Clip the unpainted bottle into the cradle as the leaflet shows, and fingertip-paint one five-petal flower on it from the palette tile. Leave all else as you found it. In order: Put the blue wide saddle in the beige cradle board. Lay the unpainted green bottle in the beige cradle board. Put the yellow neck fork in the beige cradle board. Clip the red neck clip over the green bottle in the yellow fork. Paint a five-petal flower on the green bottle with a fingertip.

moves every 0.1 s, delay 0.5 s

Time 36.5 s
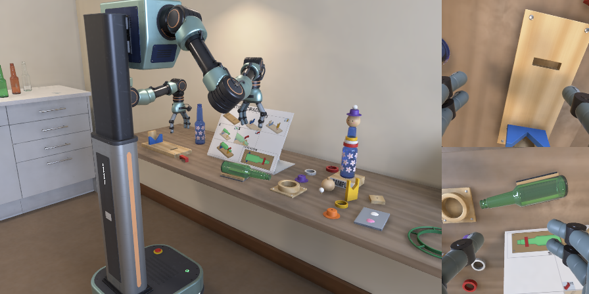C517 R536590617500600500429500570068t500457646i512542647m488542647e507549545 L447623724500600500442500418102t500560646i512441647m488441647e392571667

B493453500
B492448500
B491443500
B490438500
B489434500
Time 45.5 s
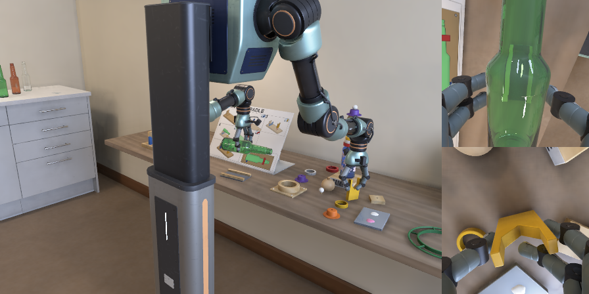C517 R629636563500600500597500526032t500474644i512536647m488510642e574562508 L527616624500600500445500417054t500537645i512466647m488465647e473570567

R474464489499508501500 L500491501
R478472491499506501500 L500492501
R486483495
hold
R499498499
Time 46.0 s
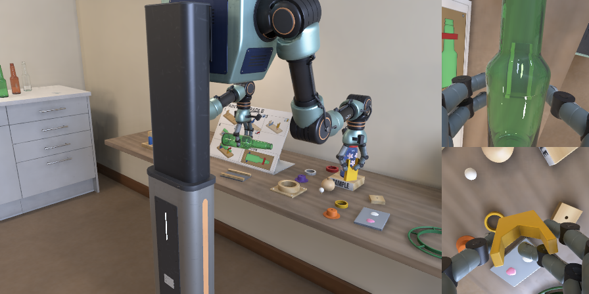C517 R620612559501600501599499517031t500474645i512536647m488510642e566566503 L527611625500600500445500417054t500537645i512466647m488465647e474570569

hold
L499498499
hold
hold
L499498499
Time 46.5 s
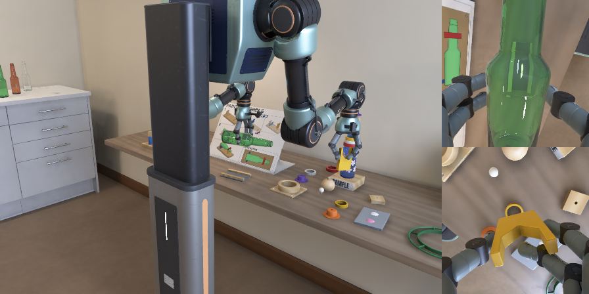C517 R615607558500600500599500513032t500474645i512536647m488510642e561567502 L527610626500600500445500417054t500537645i512466647m488465647e474570569

hold
hold
hold
B500502501
B500506503
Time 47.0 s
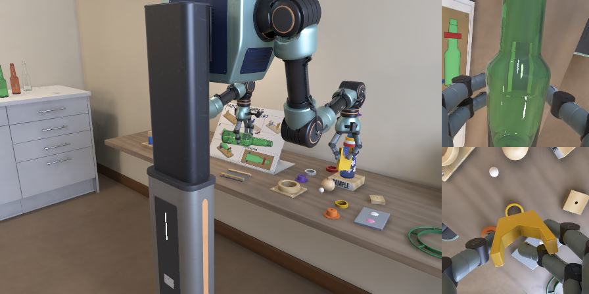C517 R615607558500600500599500513032t500474645i512536647m488510642e561567502 L527610625500600500445500417054t500537645i512466647m488465647e474570569

L499498499 B500513506
B500520509
B500527512
B499534515
R498499500500501499500 B499541518
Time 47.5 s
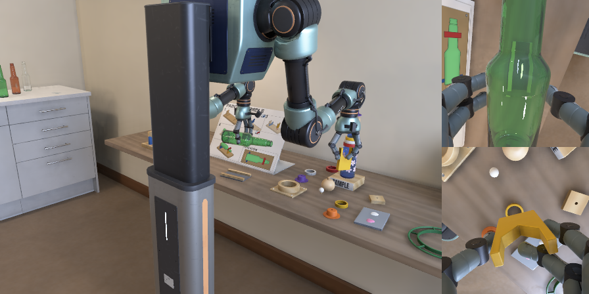C517 R615607558500600500599500513032t500474645i512536647m488510642e561567503 L526610626500600500445500416054t500537645i512466647m488465647e473570570

B499546521
R497498500 B499551523
B498556525
B498561527
B498563528
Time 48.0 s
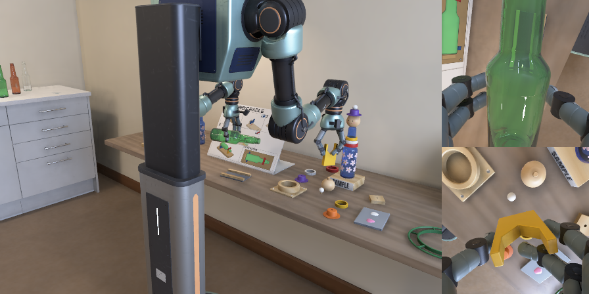C517 R601607575500600500598500517032t500474645i512536647m488510642e549567517 L509610638499600500449500414054t500537645i512466647m488465647e459570579

B498567531
Rt500518495i500469491 B498570532
B498571532
B498574533
B497573533
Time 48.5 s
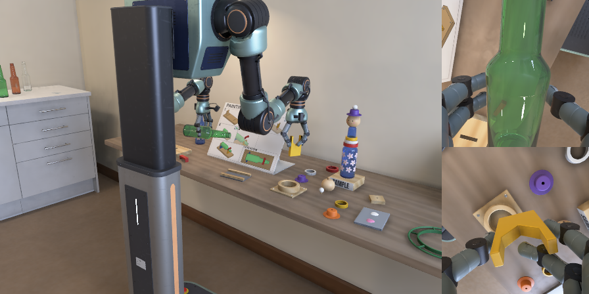C517 R571607605500600500596500526032t500474645i512536647m488510642e525567543 L474610659500600500458500409054t500537645i512466647m488465647e430570596

B497573534
L500498498 B497574534
B498571532
B498570531
B498565530
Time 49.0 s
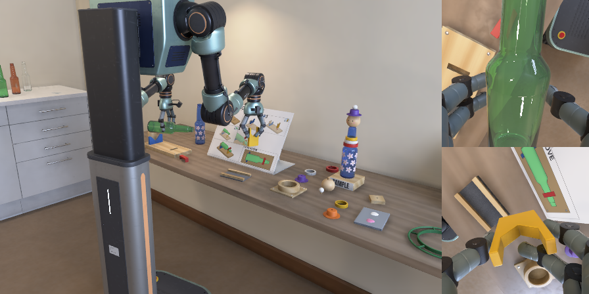C517 R525607643500600500592500539032t500474645i512536647m488510642e492567571 L422610683500600500470500404054t500537645i512466647m488465647e391570613

B498563529
B498559526
B499553524
B499549522
B499543520
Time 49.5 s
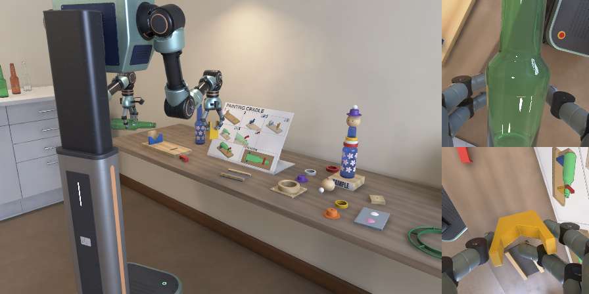C517 R481607670501600500587500550032t500474645i512536647m488510642e456567596 L373610698500600500482500402054t500537645i512466647m488465647e350570624

B499538517
B500531514
B500525511
B500517508
B500511505
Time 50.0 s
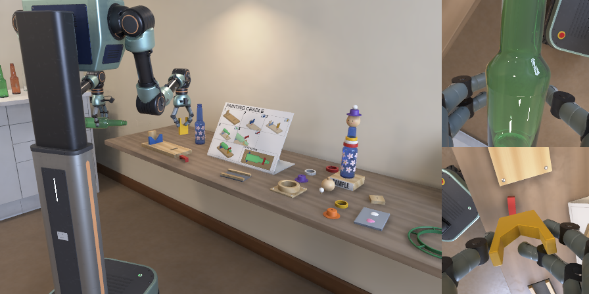C517 R448607686501600500582500557032t500474645i512536647m488510642e428567611 L338610705500600500490500400054t500537645i512466647m488465647e320570630

hold
hold
R502500501
R504506511501500500500
R506513523502500499500
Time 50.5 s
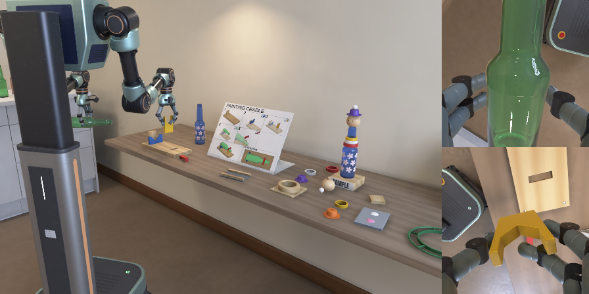C517 R435606692501600500580500559032t500474645i512536647m488510642e415567617 L325610707500600500493500400054t500537645i512466647m488465647e307570632

R508520533503500498500
R510525537503500498500
R509533530502500498500
R506538519502500499500
R502535508
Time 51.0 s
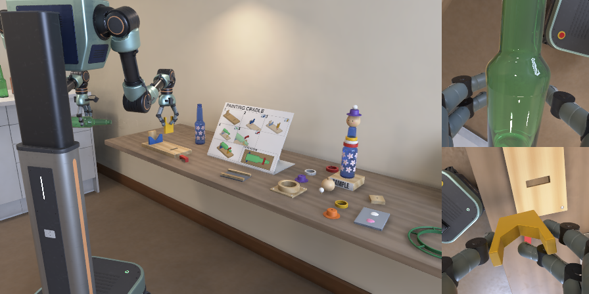C517 R437611698501600501580498559032t500474645i512536647m488510642e417566620 L325610707500600500493500400054t500537645i512466647m488465647e307570632

R500527501
R499515498
hold
R500499499
hold
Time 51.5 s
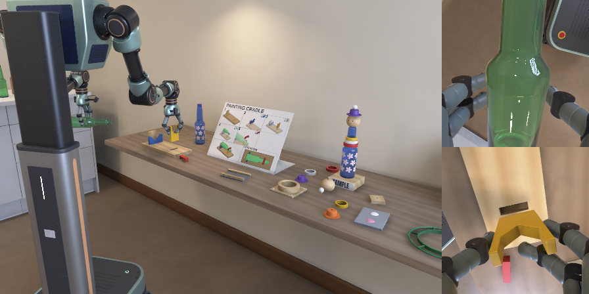C517 R440627710503600503580496559032t500474645i512536647m488510642e420561631 L325610707500600500493500400054t500537645i512466647m488465647e307570632

hold
hold
hold
R499499499
hold
